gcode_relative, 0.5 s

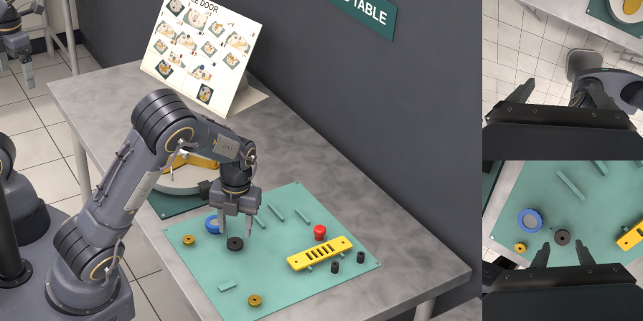R 408 -258 60, 0 0 -100, 50 -86 0, 51. L 218 312 309, 0 0 -100, 0 -100 0, 110. Base. Camera -436 -1137 1172, 56 57 -60, 72 -70 1

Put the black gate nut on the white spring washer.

T1 G91 G1 X-1.0 Y-0.6 Z-35.9 A0.2 B-0.1 C4.2 S50.8
